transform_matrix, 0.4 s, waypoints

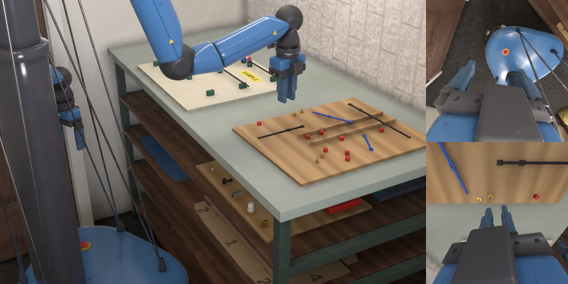R 427 -443 846, 0 1 -100, -97 26 0, 22. L 150 216 628, 0 0 -100, 0 -100 0, 94. Base. Camera -894 -1244 1508, 69 56 -46, 62 -79 -4
right matrix: -0.255 -0.967 0.002 0.427 -0.967 0.255 0.010 -0.443 -0.010 0.001 -1.000 0.846; gripper: 0.022
left matrix: 1.000 0.000 0.000 0.150 0.000 -1.000 -0.001 0.216 0.000 0.001 -1.000 0.628; gripper: 0.094
base: 0.000 0.000 0.000

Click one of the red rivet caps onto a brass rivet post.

right matrix: -0.421 -0.907 -0.001 0.373 -0.907 0.421 -0.001 -0.585 0.002 0.000 -1.000 0.834
left matrix: 1.000 0.000 0.000 0.150 0.000 -1.000 0.000 0.216 0.000 0.000 -1.000 0.629
